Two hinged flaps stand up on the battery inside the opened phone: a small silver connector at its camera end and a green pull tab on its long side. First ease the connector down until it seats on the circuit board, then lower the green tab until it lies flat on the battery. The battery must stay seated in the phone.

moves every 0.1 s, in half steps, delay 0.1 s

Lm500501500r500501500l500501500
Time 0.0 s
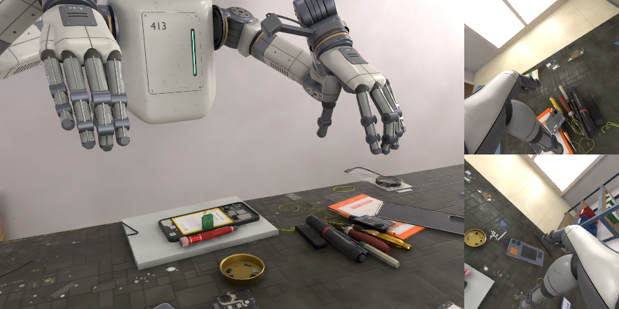C517 R463522353500600500546500411096t515488623i521606624m504606625r487607622l472604602e394507392 L544535386500600500453500588096t515512623i521394624m504394625r487393622l472396602e554521463

Lm500515501r500511501l500511506
Lm500519501r499519503l497515507
Lm499515502r497519502l496517506
Lm499518498r497519501l497517505
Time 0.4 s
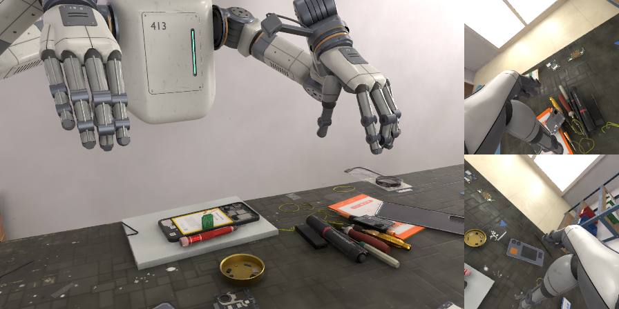C517 R463522353500600500546500411096t515488623i521606624m504606625r487607622l472604602e394507392 L544535386500600500453500588095t515512623i521394624m504411627r486410624l470411610e554521463

Lm500518497r499519499l499517503
Lm501518496r501518498l501517502
Lm501517495r502518496l503516500
Lm501516493r502517495l505516499
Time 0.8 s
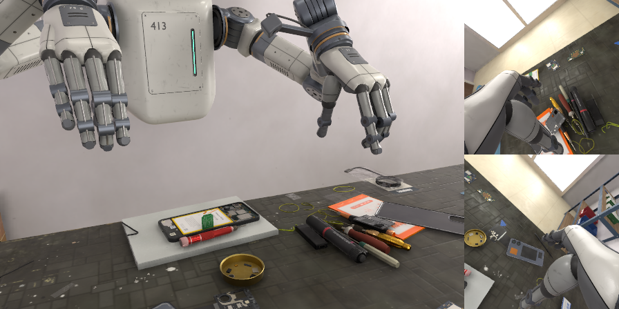C517 R463522353500600500546500411096t515488623i521606624m504606625r487607622l472604602e394507392 L544535386500600500453500588083t515512623i521394624m504435622r486435621l471437613e554521463

Lm501516492r502516494l506515497
Lm501515491r502516493l506515496
Lm500514490r502515491l505512496
Lm500513489r502514490l504511495
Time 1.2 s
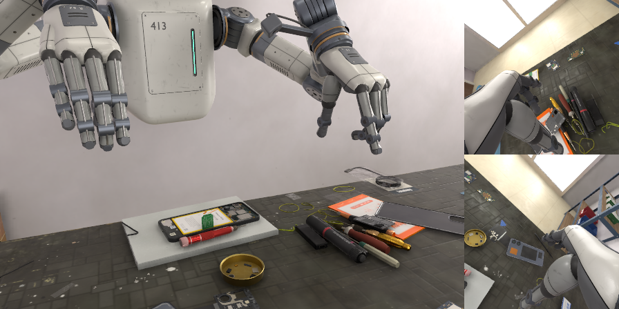C517 R463522353500600500546500411096t515488623i521606624m504606625r487607622l472604602e394507392 L544535386500600500453500588075t515512623i521394624m505452612r488453614l477453609e554521463

R500500500m500499500r500499500l500499500 L500500500m500512489r502513490l503507496
Rm500485501r500490501l500489506 Lm500510488r502512489l502504497
Rm500481501r499481503l497485507 Lm501509488r502511488l503503497
Rm499485502r497481502l496483506 Lm500508487r502510487l503504497
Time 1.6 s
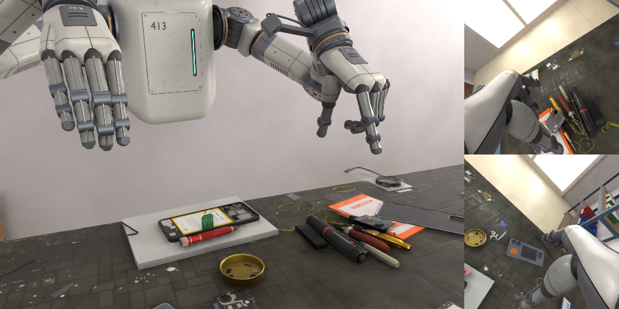C517 R463522353500600500546500411096t515488623i521606624m504594626r487597623l471596607e394507392 L544535386500600500453500588068t515512623i521394624m505465597r491468600l480461605e554521463

Rm499482498r497481501l497483505 Lm500507487r501509487l503504496
Rm500482497r499481499l499483503 Lm500504489r501507488l503502497
Rm501482496r501482498l501483502 Lm500501491r500504490l502501497
Rm501483495r502482496l503484500 Lm500499494r500501493l502502497
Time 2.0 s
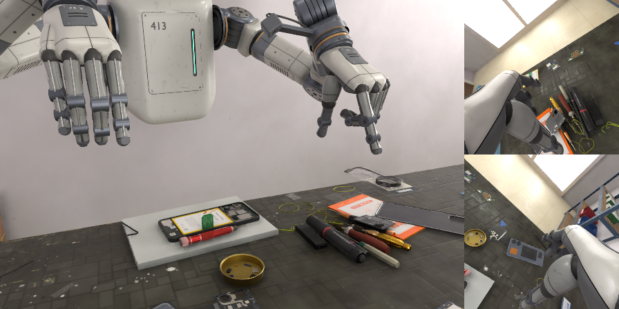C517 R463522353500600500546500411086t515488623i521606624m504573624r485573623l470570613e394507392 L544535386500600500453500588065t515512623i521394624m505472582r492477585l481466600e554521463

Rm501484493r502483495l505484499 Lm500498494r500499494l503502496
Rm501484492r502484494l506485497 Lm500498495r500499495l503502496
Rm501485491r502484493l506485496 Lm500498495r500498495l503502496
Rm500486490r502485491l505488496 Lm500497495r500498495l503502496
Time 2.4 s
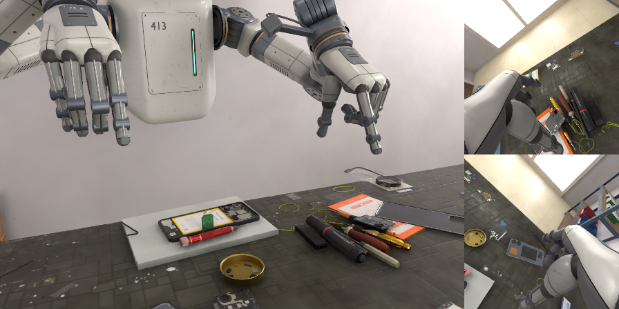C517 R463522353500600500546500411077t515488623i521606624m505553615r488552616l476551610e394507392 L544535386500600500453500588066t515512623i521394624m505469575r492476578l481468596e554521463

Rm500487490r502486490l504489495 Lm500497495r500498495l503502495
Rm500488489r502487490l503493496 Lm500497496r499498495l503502495
R500502504500498500500m500490488r502488489l503496497 L495502503500502500500m500497496r499498496l502502495
R500508513501492502500m501491487r502489488l503496497 L487504506503508501500m500497496r499497496l502501495
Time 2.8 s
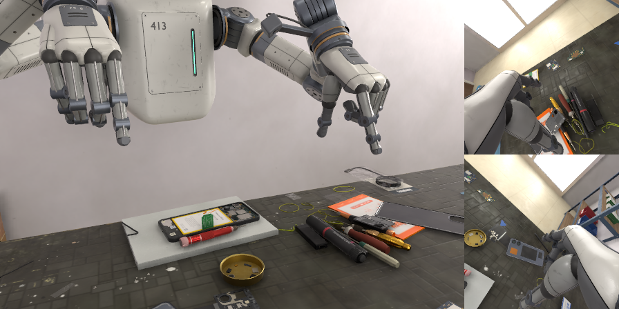C517 R463523354500600500547500412069t515488623i521606624m505537601r490536604l479540605e394507392 L543535386500600500454500589068t515512623i521394624m505465569r492473570l482471591e554521463

R500516527504486505500m500492487r502490487l503496497 L475508512504516500500m500497496r500497496l502501495
R501526542505478506500m500493487r501491487l502497497 L461510519507522501500m500496496r500497496l503501495
R501530551505472506500m500496489r501493488l502499498 L452514524509528500500r499497497l503501494
R500534554506470508500m500499491r500496490l502499498 L448516526511532499500r499497497l502501494
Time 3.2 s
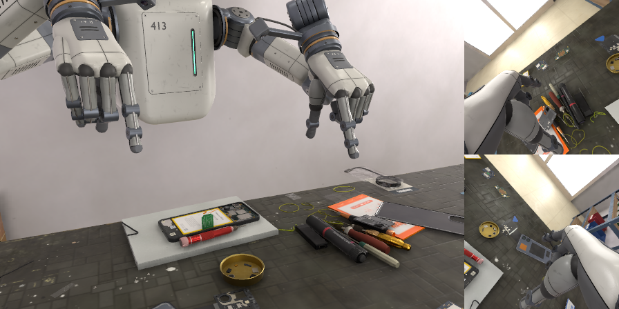C517 R462528362495600503560505420064t515488623i521606624m505528585r492524589l480535601e391508394 L535537390500600504469496595070t515512623i521394624m505461564r491470565l483472586e553522464

R500536555506470508500m500501494r500499493l503499497 L447518524512532501500r499496497l502501495
R502536555506470508500m500502494r500500494l503499497 L446518522512532501500r499496497l502501494
R503536552506470508500m500502495r500501495l503499497 L446518522509532500500r499496497l502500494
R504536549506470508500m500502495r500501495l503498496 L448520521510532502500r499496498l502500495
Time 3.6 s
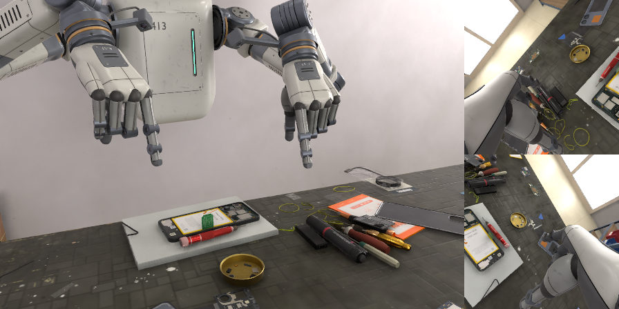C517 R463536375487599506578514438065t515488623i521606624m505531576r492524579l481533598e388509396 L522542396503599513496487599070t515512623i521394624m505460564r490464559l483473578e552524464

R505538551508470507500m500503495r500502495l503498496 L447522519512534501500r500498499l502500495
R504540549508470507500m500503495r500502495l503498496 L448524517512532501500l502500495
R506542548506470508500m500503496r500502495l502498496 L448526517510532502500l501499495
R508544547506470508500m500503496r499502496l502498496 L448528517510532502500l501499495
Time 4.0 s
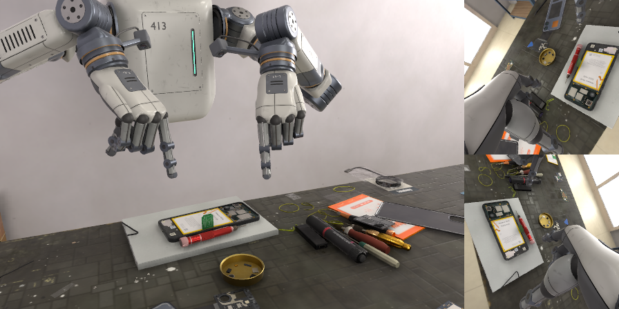C517 R463544385480598507587521456067t515488623i521606624m505534571r492526573l482530594e387512398 L512547400506598520518480596070t515512623i521394624m505460564r490462558l483473574e549526462

R508542543505470506500m500503496r499503496l502498495 L452528515509530500500l501499495
R508544539505472506500m500503496r499503496l503499495 L454532511509528500500l501499495
R506540530505478506500m500504496r500503496l503499495 L464528509507524501500l501499495
R504528518504484505500r500503496l502499495 L478522506504516500500l501498496
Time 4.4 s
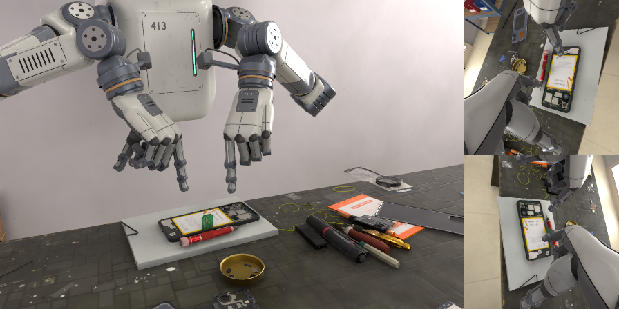C517 R465554393474596506593527476069t515488623i521606624m505538566r491529567l483529589e389516398 L503553402511596524537474589070t515512623i521394624m505460564r490462558l482472568e545528460

R503514510r499503497l502499495 L488514503503510501500l501498496
R502506504500498500500r499504497l502499495 L496504500l500498496
Rr499504497l502499495 Ll500498496
Rr500504497l502499495 Ll500498496
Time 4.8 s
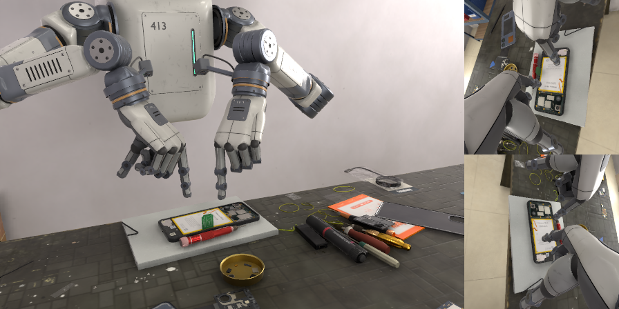C517 R465556395473596506594528480070t515488623i521606624m505540564r491534561l483527583e390517398 L501555403511596525541473587070t515512623i521394624m505460564r490463558l481469563e545529459

Rr499504497l502500495 Ll500498496
R499504498l502500495 L500504500l500497496
R503510496l501500495 L501512497l500497497
R505518496l501500495 L503520496l500497497
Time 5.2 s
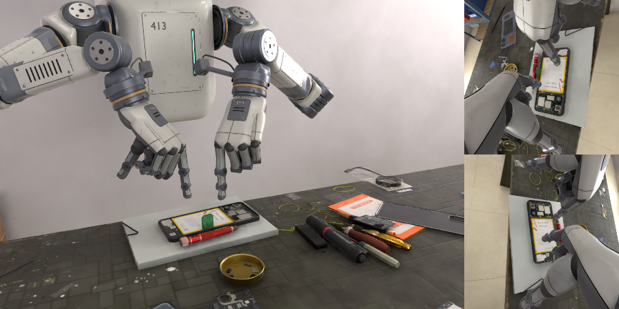C517 R465557394473596506594528479070t515488623i521606624m505540564r490538558l483527578e390517398 L501556403511596525541473587070t515512623i521394624m505460564r490463558l480466559e545529460

R506524495r500500501l501500495 L503524496l500497497
R505526493l502501495 L501526497l499497497
R505526496l502501495 L502526499
R504520498l501501495 L504520500
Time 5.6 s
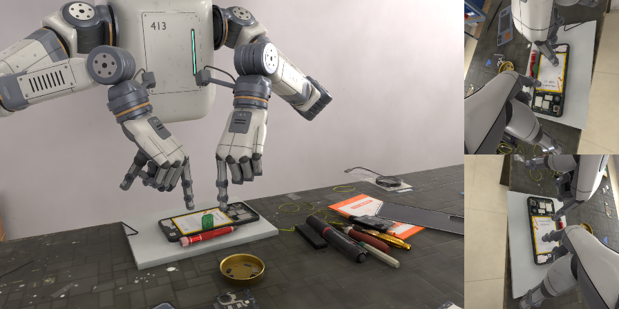C517 R466563393473596506594528479070t515488623i521606624m505540564r490538558l483528572e391519399 L502562402511596525541473587070t515512623i521394624m505460564r490463559l479463555e544531461

R501514497l501501495 L508512503
R499510498l501501495 L509506505
R498506501l501501495 L509500505
R498504501l500502496 L509500505
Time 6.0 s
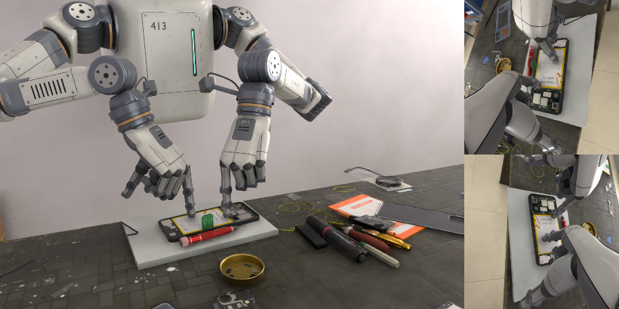C517 R466565393473596506594528479070t515488623i521606624m505540564r490538558l482529567e390520400 L504563403511596525541473587070t515512623i521394624m505460564r490463559l479463555e545531463

R498504501l500502496 L509500505
R498504501l500502496 L509502505
Rl500502496 L509504505
Rl500502496 L508506503
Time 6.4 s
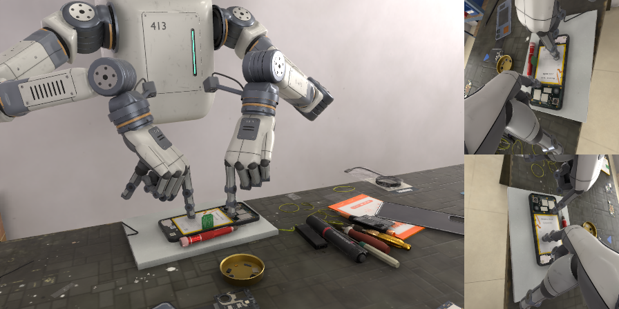C517 R466565393474596506594527479070t515488623i521606624m505540564r490538559l481531562e390520400 L506564404511596525541473587070t515512623i521394624m505460564r490463559l479463555e547531465

Rl500503496 L505508502
Rl500503496 L502510504
Rl500503497 L503514505
Rl500503497 L504518507502500499500
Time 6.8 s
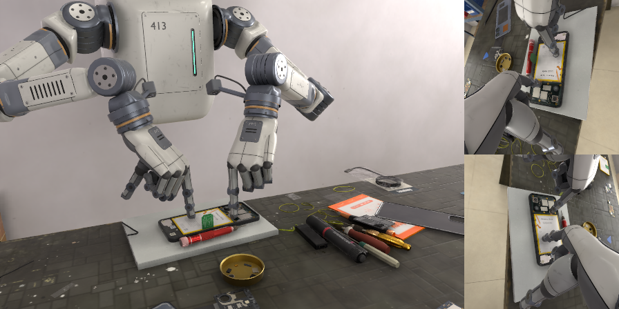C517 R466565393473596506594527479070t515488623i521606624m505540564r490538559l480534558e390520400 L506565404511597524542474587071t515512623i521393624m505460564r490463559l479463555e547532467

Rl500503497 L504520509
L504518507
hold
Rl500501499 L502510504
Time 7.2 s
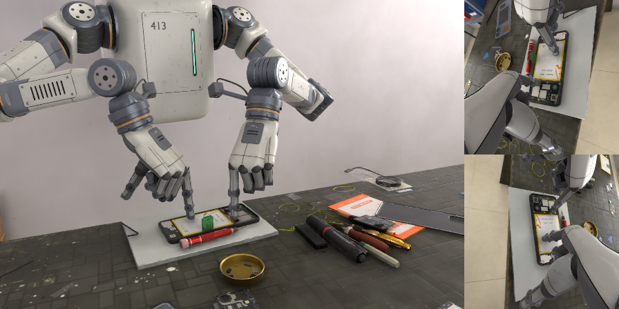C517 R466565393473596506594528479070t515488623i521606624m505540564r490538559l479537555e390520400 L507566405510597522542476588072t515512623i521392623m505460564r490463559l479463555e548533468

L500504500
L498496496
L497488495
R497502499 L496482493
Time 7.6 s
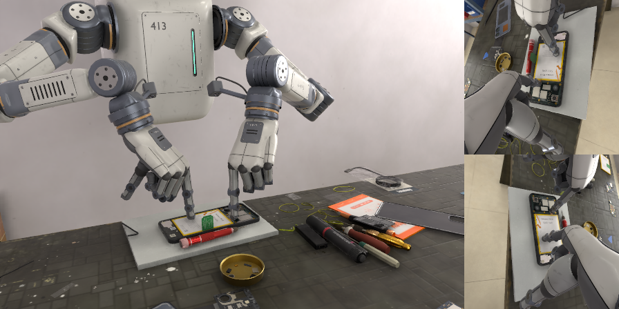C517 R466565393473596506594528479070t515488623i521606624m505540564r490538559l479538554e390520400 L506564404511596524541473587071t515512623i521394624m505460564r490463559l479463555e547532466

R496506500 L494480487
R494510501 L488482475
R494514501 L481486461
R492518502 L477490453
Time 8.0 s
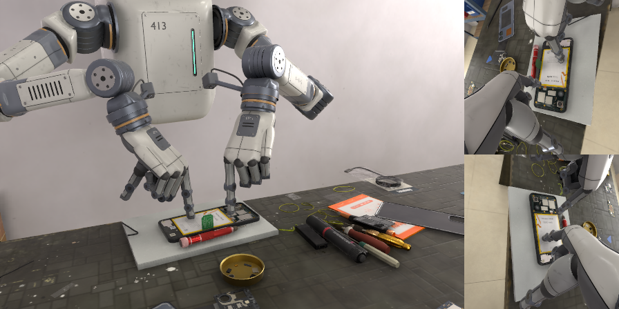C517 R466565393475597505594526479070t515488623i521607624m505540564r490538559l479538554e389520401 L504560399511596525541473587070t515512623i521394624m505460564r490463559l479463555e544530460

R490520503 L476496456
R490522503 L474500466
R490524503 L476500478
L481502494
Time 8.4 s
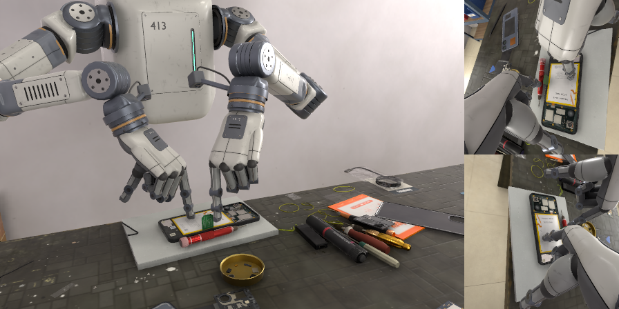C517 R465566393477597505595523479071t515488623i521608623m505540564r490538559l479538554e387519402 L498560392512596525541472587070t515512623i521394624m505460564r490463559l479463555e539528453

L488502503
R491522500 L492504511
R493522499 L492506515
L493506517
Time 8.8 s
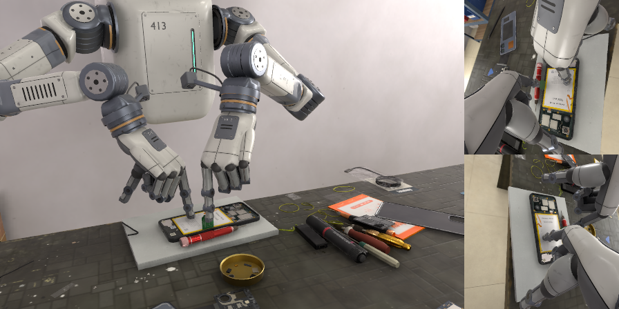C517 R465566393478598505595522480071t515488623i522608623m505540564r490538559l479538554e386519402 L496560394512596524541473587072t515512623i519391623m505460564r490463559l479463555e538529453

R495520498 L492506520
R494520496 L491508522
R496520495 L490510521
L493508517
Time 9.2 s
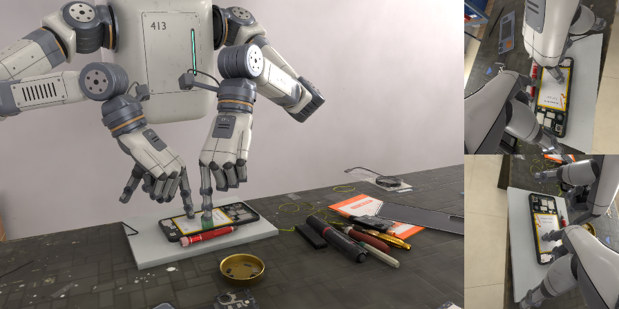C517 R466566392478597505595522480070t515488623i523606624m505540564r490538559l479538554e387519402 L495561396511597523540474588073t515512623i517388621m505460564r490463559l479463555e539531455

L494508514
L495508512
hold
L495506509
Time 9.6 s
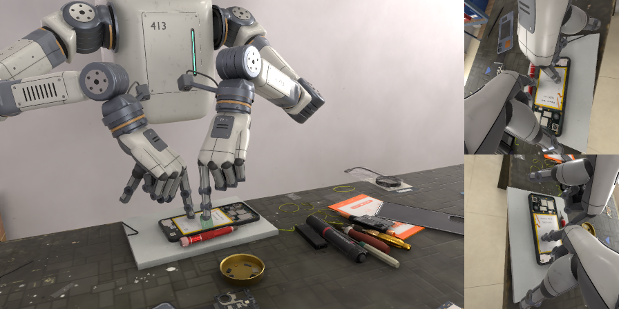C517 R466566392478597505595523480070t515488623i523606624m505540564r490538559l479538554e387519401 L495561397511597523540474588074t515512623i516387621m505460564r490463559l479463555e539531456

hold
hold
L495508512
L492508515
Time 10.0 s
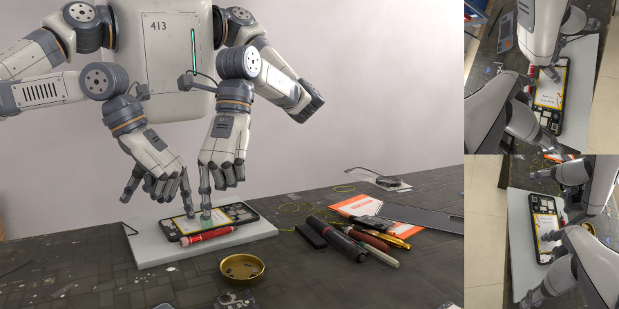C517 R466566392478597505595523480070t515488623i523606624m505540564r490538559l479538554e387519401 L494561398511597523539474588074t515512623i516387621m505460564r490463559l479463555e539531456

L493510517
L492514515
L492518515
L493520512
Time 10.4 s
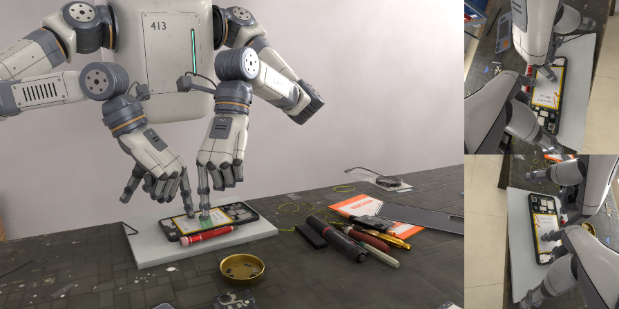C517 R466566392478597505595523480070t515488623i523606624m505540564r490538559l479538554e387519401 L494562400511597523539475588074t515512623i515387620m505460564r490463559l479463555e539532458

L496522511
L496524511
L497524513
L497526517
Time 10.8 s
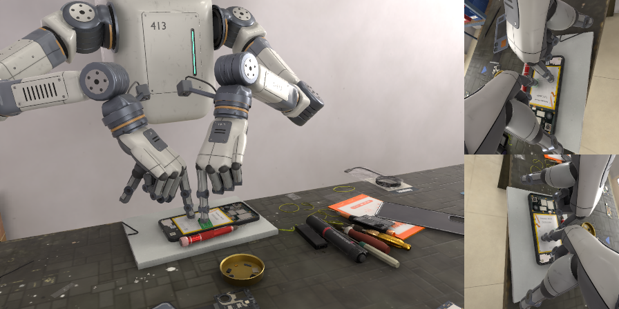C517 R466566392478597505595523480070t515488623i523606624m505540564r490538559l479538554e387519401 L493564400510597521540476589074t515512623i516387621m505460564r490463559l479463555e540533459

L498526519
L500524518
hold
hold
